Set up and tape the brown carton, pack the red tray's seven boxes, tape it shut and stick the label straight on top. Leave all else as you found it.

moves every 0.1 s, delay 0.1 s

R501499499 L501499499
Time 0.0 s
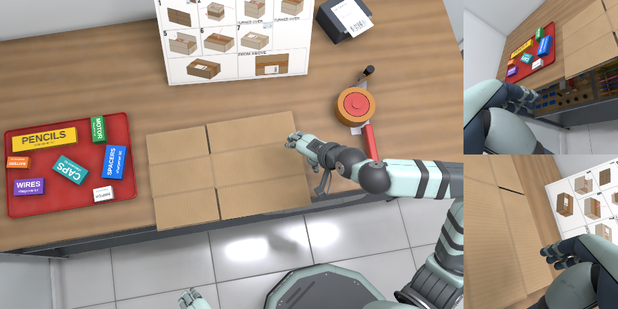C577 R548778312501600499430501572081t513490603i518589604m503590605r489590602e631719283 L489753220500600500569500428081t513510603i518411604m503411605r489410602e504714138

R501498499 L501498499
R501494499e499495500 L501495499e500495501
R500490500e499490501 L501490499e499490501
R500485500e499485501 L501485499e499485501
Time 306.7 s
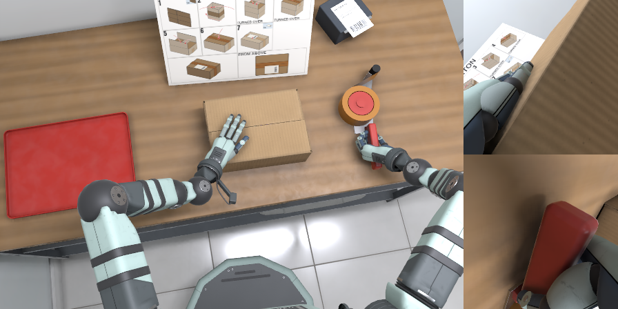C577 R603804332512554583407536490016t513523603i519551605m503552604r490549602e614704274 L502793322519590540463544418025t546413562i523379581m504371586r485378582e441706270

Rr500495500 Lr500504504
Lm499509508
Lt500501501i500506506m499508508r500503503
Rt502526490i499481492m501488494r501495498 Li500505506
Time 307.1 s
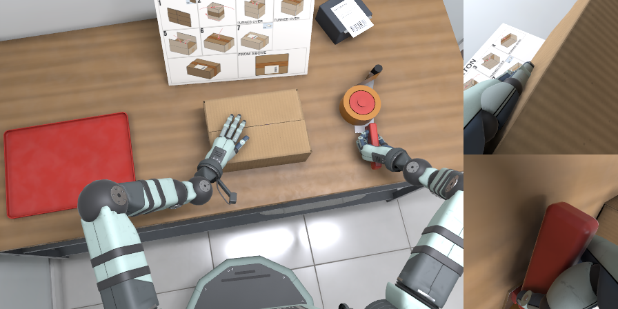C577 R603804332512554583407536490015t513522604i517550605m503550605r489546603e614704274 L502793323519590540463544418025t547413563i523380581m504371586r485379582e441706270

R499491499501499499500e504494497
R499479499501499498500 Lt500501501
R499470499501498497500 Li499506507
R498468499500498496500 Lt501501501
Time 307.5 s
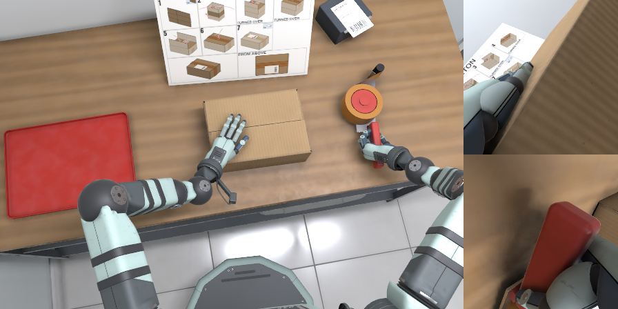C577 R603798332512554583408538489014t515522604i520548605m504550605r490545602e615700273 L502793323519590540463544418025t546413562i523379581m504371585r485378582e441706270

R497464500494502499500 Lt501501501
R497457502484509502500 Li500505506
R497452502477513504500
R498451502474515504500 Li500506506
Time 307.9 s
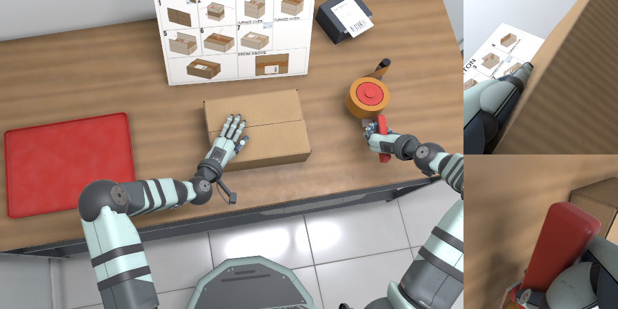C577 R602785332516563576408538488014t515522604i520548605m504550605r490545602e610683271 L502793323519590540463544418025t546413562i522379581m504371585r485378582e441706270

R499452503474516504500 Li500507507
R499453504474516504500 Li499506506
R499453504474516504500 Li500506505
R499453504475516504500 Lm499509509r500503504
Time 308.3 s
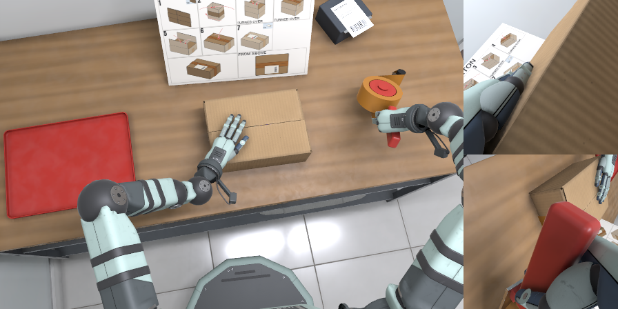C577 R602766332525588541405529496014t515522604i520548605m503550605r490544602e602668267 L502793323519590540463544418025t546413562i523379581m504371585r485378582e441706270

R500462505479518507500t499526490m501488494 Li500507506
R501476505484521510500
R503487505488524512500 Li499506506r499503503
R503489505490524513500 Lt500500501i499505505r499504504
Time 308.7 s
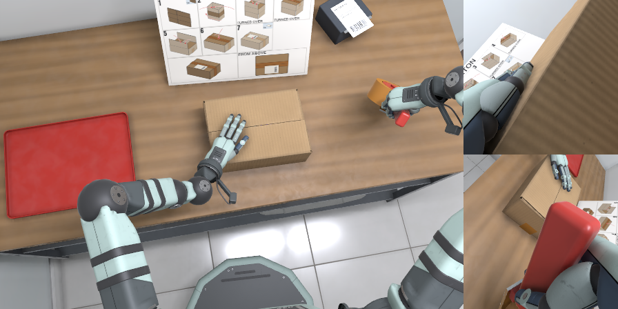C577 R603751333519598500403519518014t515522604i520548605m504550605r490544602e606670266 L502793323519590540463544418025t546413562i523380581m504371585r485378582e441706270

R503489505490524513500
R503489504490524513500 Lt500501501
R503489504490524513500
R503489504490523512500 Li500505506m500510509
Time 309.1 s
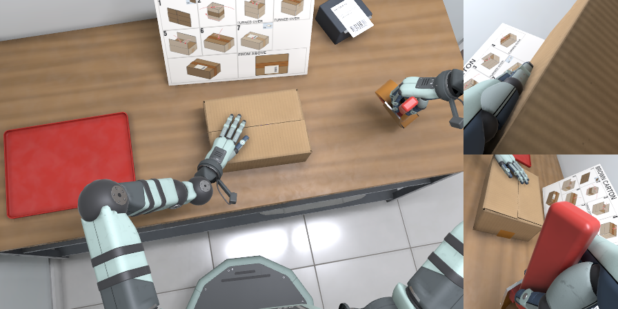C577 R604747334497598481413507549014t515522604i520547605m504550605r490544602e615677265 L502793323519590540463544418025t545413562i522380581m503371585r485378582e441706270

R503490504490524512500t498527490i496483492 Lt502502501r500503504
R502490503490524512500 Lt503502501
R503493503491524511500 Li500507507r500503503
R504496504493524509500 Lt498500501m500511510r500506506
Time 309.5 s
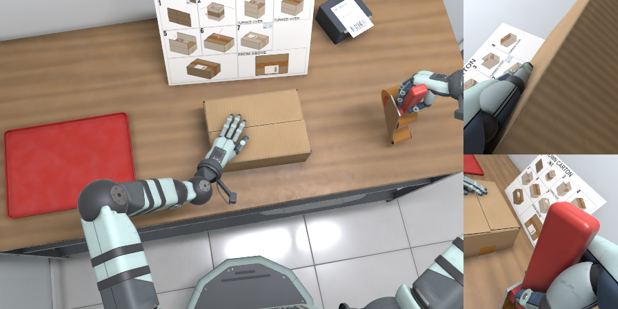C577 R605744336473592472432503574014t515522604i519548605m504550605r490544602e621682262 L502793323519590540463544418025t546413562i522379581m504371585r485378582e441706270

R504498505494525507500 Lt500500501i500506507r500504503
R503498505495525505500 Lt497499501i500506507m499511510r500503502
R503499505494525505500 Lt500500501
R503499505494524506500 Lt499500501i500505505r500502501
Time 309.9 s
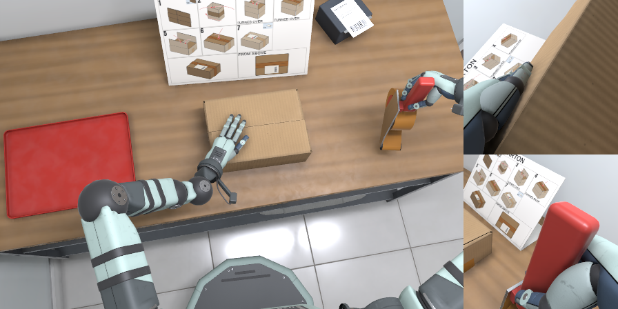C577 R606743338452585478468506594015t514522604i519548605m504550605r490544602e626682256 L502793323519590540463544418024t545413562i523380582m504372586r485379583e441706270

R503499505494524506500e510504488 Lt498500501i499507507r500502501
R503499504495525506500e510503488 Li499507506m500510510r500502501
R503499504494525506500e508501489 Li500505505r500502500
R503499504494525506500e506500491
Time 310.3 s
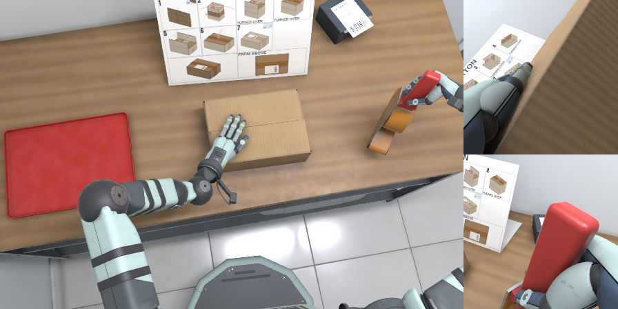C577 R608743341438578492504513599015t514522604i519548605m504550605r490544602e631683251 L502793323519590540463544418023t545412562i522380582m503372587r485379583e441706270

R504500505494523507500 Lm500508509r501502499
R506503505493522509500t498527489 Lr501503501
R507505506492521511500 Lm500508509r501502501
R507505507492520511500 Lt498501502m500513512
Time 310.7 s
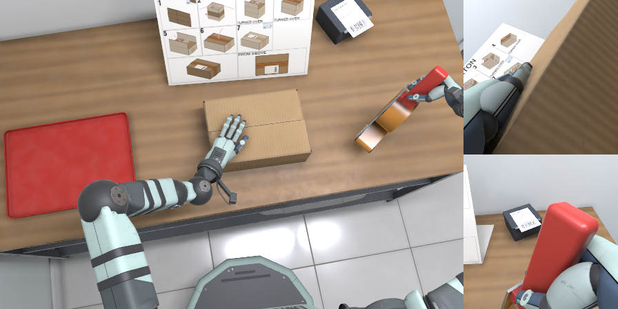C577 R610744344429570508534525590015t513522604i519547605m504550605r490544602e633684248 L502793322519590540463544418025t545412562i522379581m503371586r485380581e441706270

R507505507492520511500 Lm500509509r500502502
R506505506492520511500 Lm500512511
R506506505492520512500 Lt500501502m500510509
R506505506492520512500 Lr500501503
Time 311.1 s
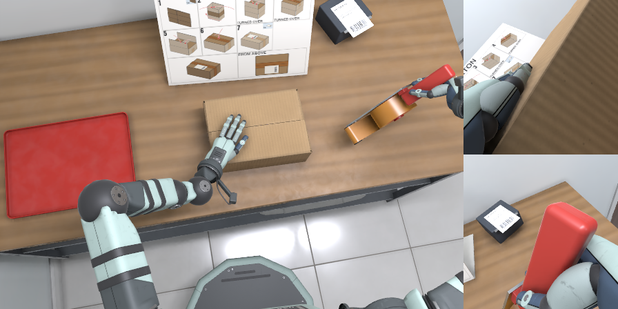C577 R613746347423560521552540576015t513522604i519547605m504551605r490545602e634686248 L502793323519590540463544418025t544413562i522379581m504371586r485380581e441706270

R501512505493518515500 Lt500501501m500509508
R493523502494515520500
R489531499495513524500 Lt499500501r500503504
R488532499495513526500t501526490m500486494r501495498 Lt501501501i500506505r500503503
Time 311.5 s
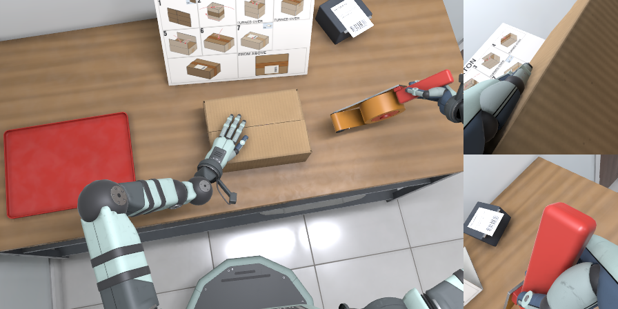C577 R613754349417541538556563553015t512522604i519547605m504551605r490545602e635691250 L502793323519590540463544418025t544413562i523379581m504371585r485379581e441706270

R491532500496509523500 Lt497500501m500509509r500503503
R498532501497504518500 Lt500501501r500503504
R503533500498501515500 Lt501501501i500506506m500510509r500502503
R504533500499500514500 Lt497500501m500509509r500503504
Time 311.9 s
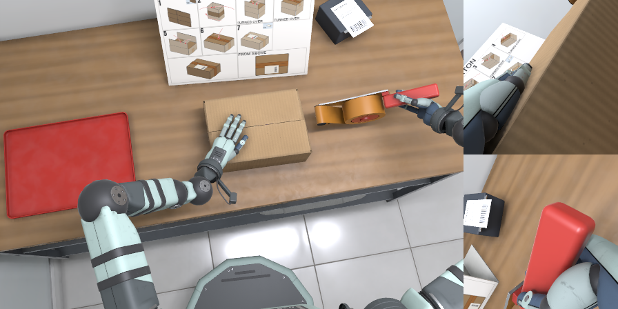C577 R610768350413518546539581544015t512522604i519547605m505551605r490546602e635703252 L502793323519590540463544418025t544413562i523380581m504371585r485378582e441706270

R503525499499500511500 Lt502501501m499510510r500502503
R500511499t503526490 Lt497499501
Lt502501501r500502502
R498497499500500501500 Lt497500501i499506507m499509510
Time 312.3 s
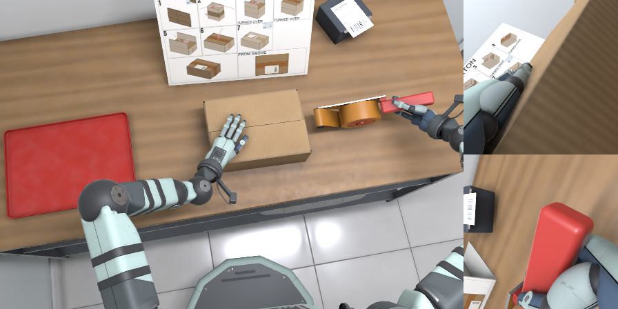C577 R612777350411508546530585543015t512522604i519547605m505551605r490546602e633713256 L502793323519590540463544418024t544412562i523380581m504371585r485378582e441706270

Lt499501501
R499498500 Lt500501501
R496501500498500501500 Li500506506m500509509
R491505499496499501500 Lt499500502m500510509r500502503
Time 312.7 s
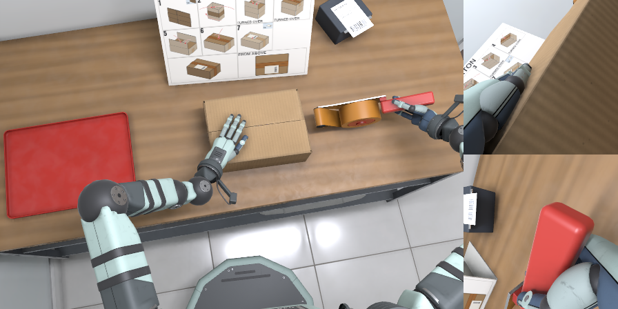C577 R612776350411508546529585543015t512522604i519547605m505551605r490546602e633713256 L502793322519590540463544418025t543413562i522379581m503371586r485378581e441706270

R487508499495499501500 Lt502501501m500509509
R487509499495499500500t504527490m499486493 Lt498500502m500508508
R488507498496499500500 Lm500510509r500502502
R489502498 Lt500501501m500509509r500503503
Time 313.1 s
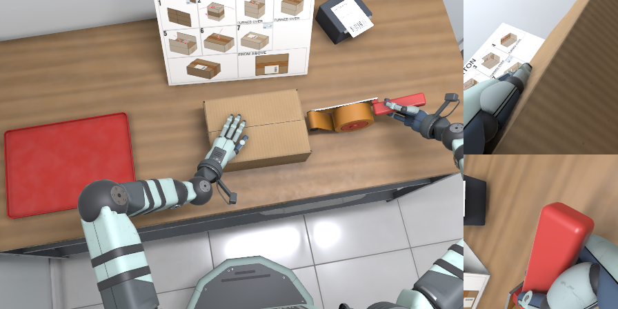C577 R607781350411511544529588537014t512522604i519547605m503551605r490546602e631713258 L502793322519590540463544418025t544412562i522379581m504371585r485378582e441706270

R490499498 Lt499500501m500510509r500502502
R489498498
R492498499t505527490i498485493m503486493r500495497 Lt498500501i500506506
R493499499 Lt499500501
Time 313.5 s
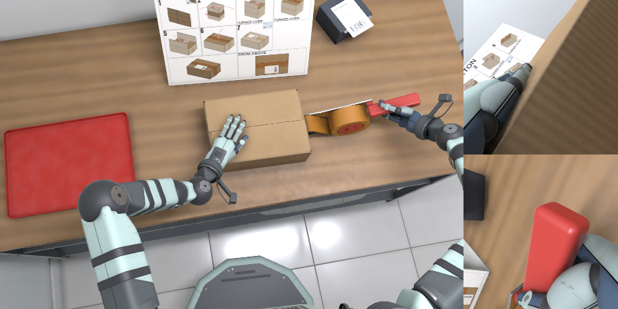C577 R604781349411511544529588537014t512522604i519546605m501550605r490546602e631712258 L502793323518590540463544418024t544412562i522380581m504372586r485379582e441706270

R494499499499500501500 Lt498500501m500510509
Ri496484492r501496498 Li500506507r500501500
Lr500502500
R496501500499500504500 Li500505506m500510510
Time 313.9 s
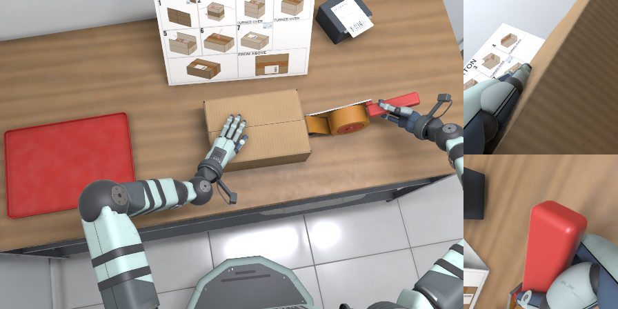C577 R604781349411512544529588536014t513521604i520546605m504551605r490546602e631712258 L502793323518590540463544418024t543412562i522380582m503372586r485379582e441706270

R496504501499500509500 Li500505505r500502500
R497505501498500511500 Li500505505r500502500
R496503500498499511500r500497499 Lm500510509r500499498
R495495500499499509500 Li500505506
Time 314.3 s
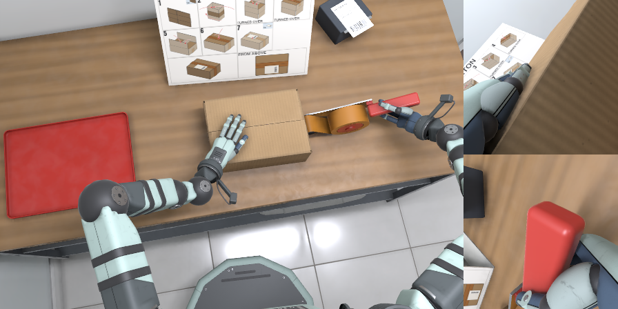C577 R604782349410504544522591535014t513521604i520546604m504551605r490546601e630716259 L502793322519590540463544418024t543412562i522379581m503371585r485379581e441706270

R494487500 Li501506506r501502503
R494482499500500502500 Li501505506m501511511r500500501
R494484499 Lm501510510r500498500
R495486499500500501500t508527490r501494498 Lr500501502
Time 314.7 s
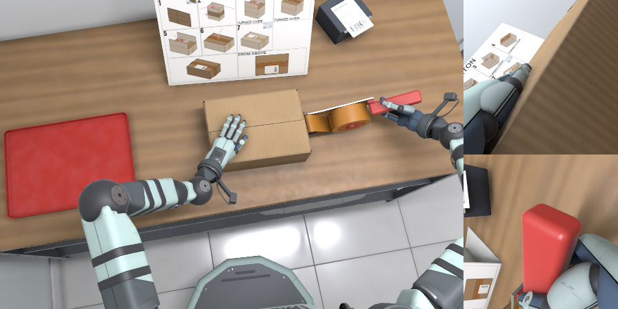C577 R604779350410499544516592535014t511522604i520546604m504552605r490549602e631716258 L502793322519590539463544418024t543412562i522379581m503371585r485378580e440706270

R495486499 Li500506506m501511511r500501503
R495484499500499499500 Li500506507
R495481499500499497500 Li501506506
R497478499500500496500 Li501505505r500502502
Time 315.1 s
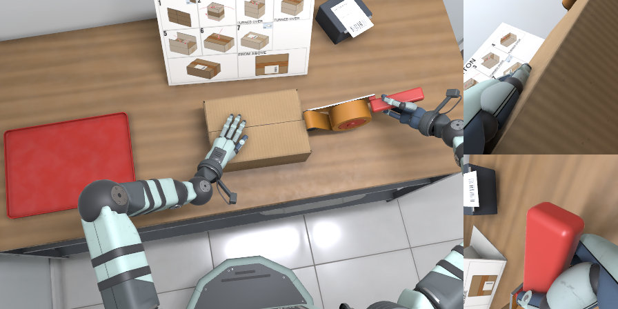C577 R603772350410502543519592535014t513522604i520546604m505552605r490547602e632711257 L502793322519590539463544418025t543412562i522379581m504371585r485377581e440706270

R498478499500500496500 Li500507507m500511511r500503503
R494469500501500489500e505478490 Li500506506
R488454499503500477500e505469487 Li500505505r500501501
R482442497504500469500 Li500505505
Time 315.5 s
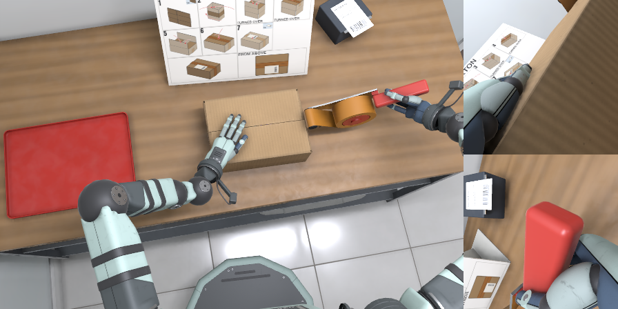C577 R602761350411514544532587537014t514522604i520546604m505551605r490547602e634703254 L502793323519590540463544418024t543412563i523380582m504371586r485378582e441706270

R480439495503500466500 Li500505504
R478446495504499467500 Li500505504
R475459495504497471500 Li500505504
R472470494504496473500 Li500504503
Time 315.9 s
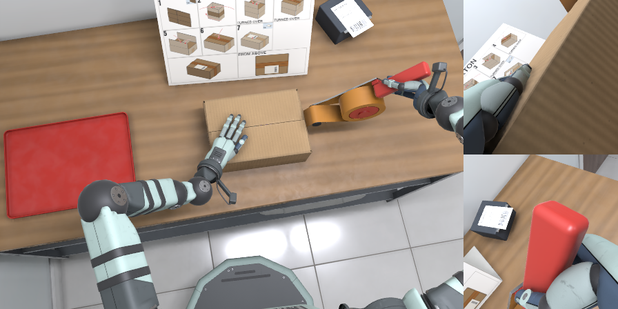C577 R594740348427551545568560543014t515522604i520545604m505551605r490546601e632685251 L502793323519590540463544418024t543412563i523380582m504371586r485378582e441706270

R471473494505495474500 Li500503502
R471473494505495474500 Li500503501
R470473493505495474500 Lt499500500i500502500
R476480494504497480500 Li500502500r500502501
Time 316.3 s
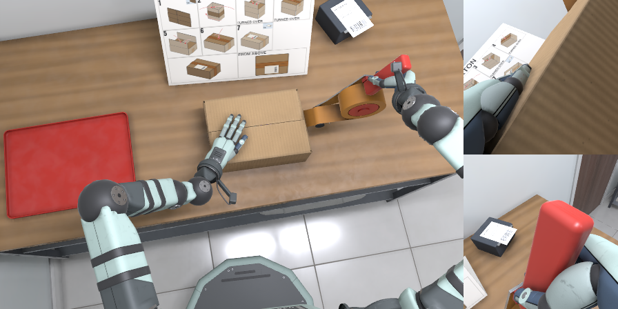C577 R583729346448573545582526551013t517522604i519545604m505551605r490544601e620670254 L502793323519590540463544418024t543412562i523379581m504371585r485378581e441706270

R488490497502499490500t501526490i497486493r500499500 Li500501500r500502502
Li500502502m499511510
hold
Rt499526490i495485493 Lt500501501i500503503m499511511
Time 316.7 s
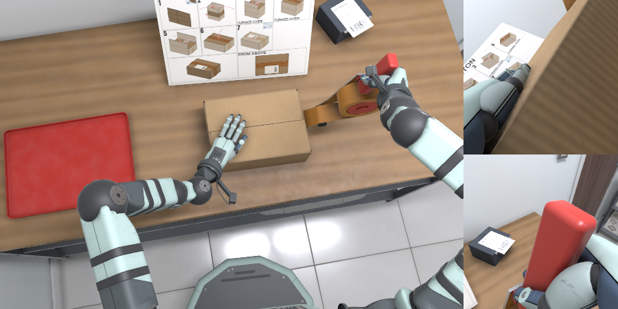C577 R579726345458578547583513554012t517522604i522543603m505550605r490544601e612663256 L502793322518590539463543418024t542412562i523379579m504370585r485377580e441706270

hold
R498498499500499499500 Li500503504m500512512r500503503
R498499499i498487494 Lt502501502
R498499499i499489495 Lt499500502m499512512r500503504
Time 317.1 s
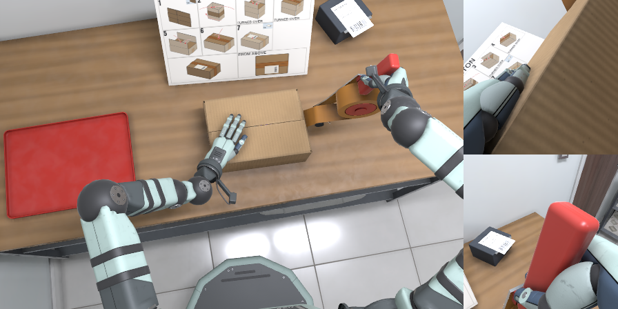C577 R579725345458578546583513554012t516522604i518545604m504550605r490544601e612663256 L502793323519590539463543418024t542412562i523379579m504370585r485378581e441706270

Ri498488494r500499500 Lt501501502i500503504r499502503
Lt499501501i500501501m499512512r500503504
Lt499501501i500501502
R497499500t499526490i500490496r500499499 Li500502503m499512511
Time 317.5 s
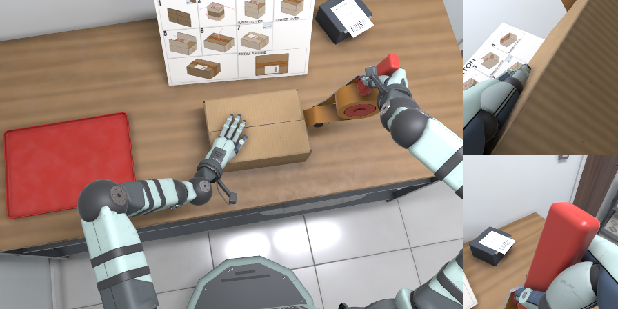C577 R579726345458578546583513554012t516522604i516545604m504550605r490543601e612663256 L502793322518590539463544418024t542412562i523379580m504370585r485378581e441706270

R489502500501497499500 Lt501501501
R480506501503494498500 Li500504505m500513511
R475508501504493498500t498526490i500489495 Lt502501501
R475509501504493499500 Lr500504504
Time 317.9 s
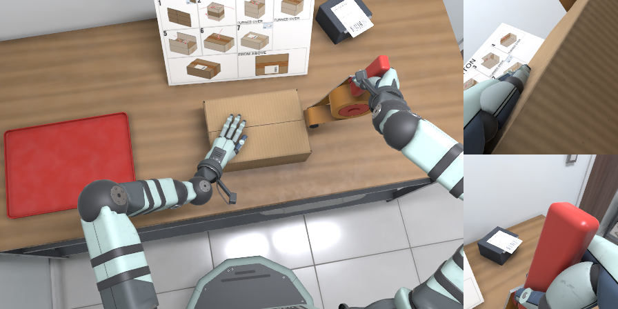C577 R573728345456577546580510559013t516523604i517545604m504550605r490543600e610663257 L502793323519590540463544418024t542412562i523379581m504371585r485378581e441706270

R479510499 Li499504505m499513512
R485511498 Lm499513512
R491511499t497526490
R496510499 Lt500501501i500503503m499513512
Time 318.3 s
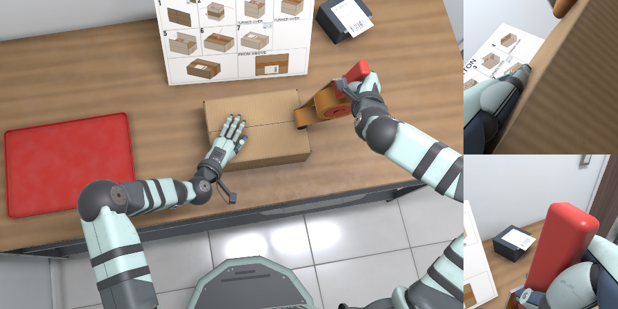C577 R565732345454576546577508563012t516523604i517545604m504550605r490543600e607664261 L502793323519590540463544418024t542412562i523379581m504371585r485378582e441706270

R500507499500499499500 Lt501501501i500504504
Lt501500501i500503503
Lt502501501i499504505
Lt500500501m499513513
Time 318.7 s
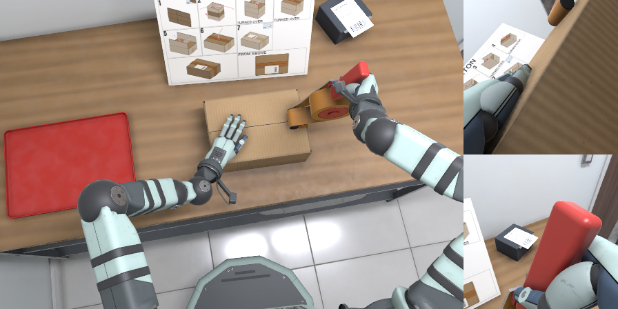C577 R565734345453575546576508564012t517522604i517545604m504549604r490542600e607665262 L502793323518590540463544418024t542412563i523379581m504371585r485378582e441706270

R498503500t493526490i500490496 Lt499500500i500504504
R492503499e492501506 Li499507507
R484503498e486500509 L496508496i500506506m500512511
R478504497499500499500 L496492496i500504504
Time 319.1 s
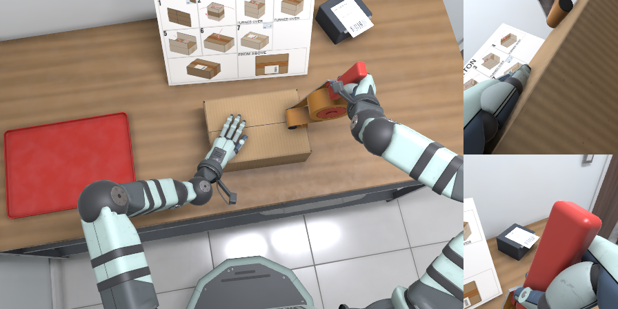C577 R563734345453575546576508564012t517522604i518545604m504549604r490542600e606665262 L502793322518590540463544418024t542412562i522379581m503371586r485378582e441706270

R474504496499500500500 L492475494i500504504
R472504495499500500500t492526489 L471471484493498502500t504501500i500502501m500511510r500500501
R471504494499500500500 L449477472490495503500i500497497m500499499r500498498
R469504494499500500500 L438483465489494504500t504501500m500493494r500498497e456467465
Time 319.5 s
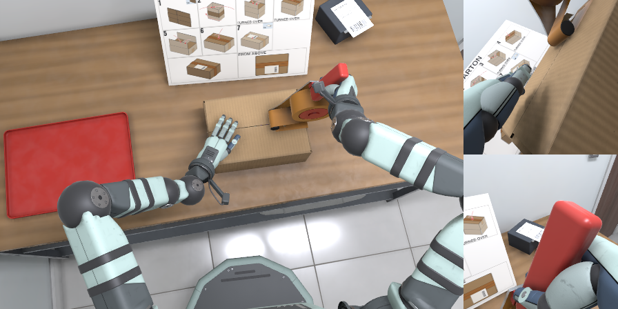C577 R552735344450574546576511564012t517522604i518545604m504549604r490542600e600664265 L494784318515593533463537415016t543412563i522384585m503383597r485380584e435697266

R469504495499500500500t491526490 L437485465489494504500i500497497m500491492r500498497
R470505496500500501500 L437485466489495504500m500493493r500498497
R471505496500500501500 L442486469490495504500m500495494
R471505496499500501500t490527489 L464492479494497503500
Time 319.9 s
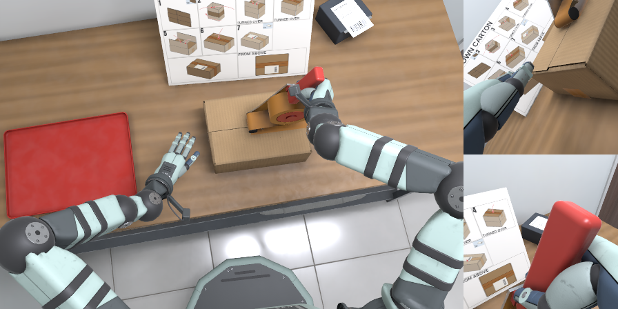C577 R540736343448572545576514564012t517522604i518545604m504549604r490542600e590664268 L470779305508597521467523408023t546413563i522380582m503374589r485381585e417683249

R470506496499500501500 L488497491497499501500
R470506498499500502500 L499500499
R471506498499500502500
R471506497499500502500
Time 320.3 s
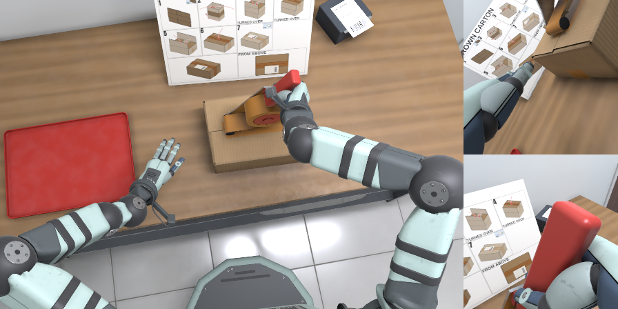C577 R527737342444570545575519564012t516522604i518545604m504549604r490542600e581665271 L461777299506599516469517406025t546413563i522380581m503371585r485381585e413680241

R471505496500500501500
R477505497500500500500t489527489i499491496m500487493
R483505499500500500500 L500499499
R487505500499500500500
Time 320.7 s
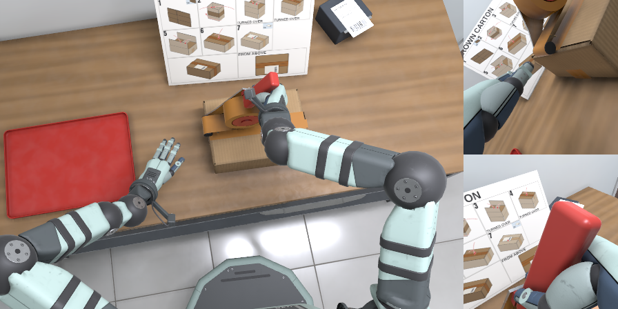C577 R514739341440567544573524564012t516522604i518545604m504549604r490542600e572666273 L461777300506599516470517406025t546413563i522380581m503371585r485381585e413679241

R489503500500500501500
R487503498500500502500
R485506496500500502500
R487512496500500501500
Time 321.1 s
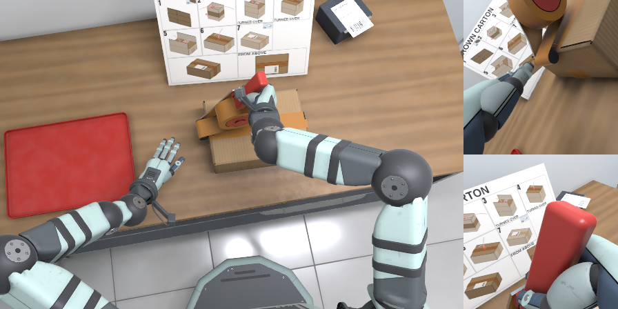C577 R509740341438565544573526563013t513522604i518545604m504550605r490544601e568668274 L461777300505599516469517406025t546413563i522380581m503371585r485381585e413679241

R493513498500500500500
R499511500
R502509498
R500497497500500501500e501504502
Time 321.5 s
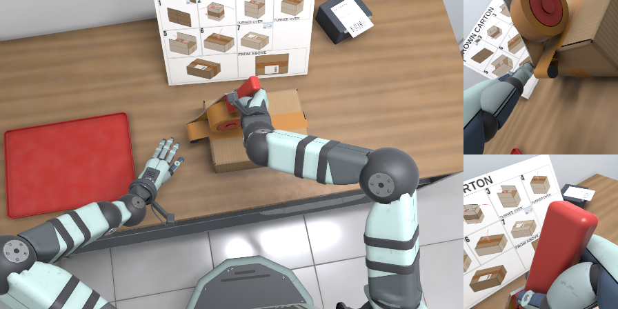C577 R504745341437564544572528563013t513522604i518545604m504550605r490544601e564671276 L460777300506599516470517406025t546413563i522380581m503371585r485381585e413679241

R499485497499500502500
R505468499500500504500t492526489i499492497r500498499
R513459499501500504500
R513470497
